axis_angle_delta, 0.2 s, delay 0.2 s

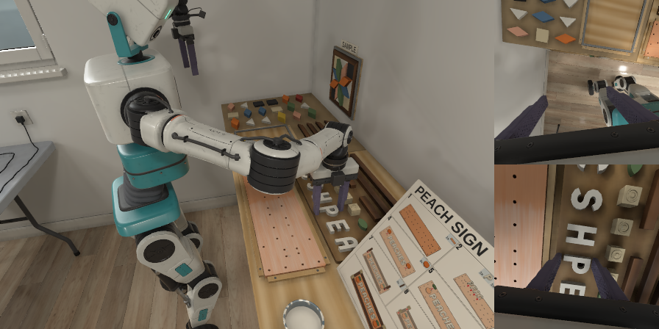R 478 -368 14, -1 0 -100, 96 -29 -1, 66. L 290 340 321, 0 0 -100, 0 -100 0, 128. Base. Camera 26 -865 635, 30 77 -56, 91 -42 -8

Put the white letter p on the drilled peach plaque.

right position: 0.0 0.0 0.0; rotation: 0.45 -0.89 -0.01 0.5; gripper: 4.3
left position: 0.0 0.0 0.0
base: 0.0 0.0 0.0
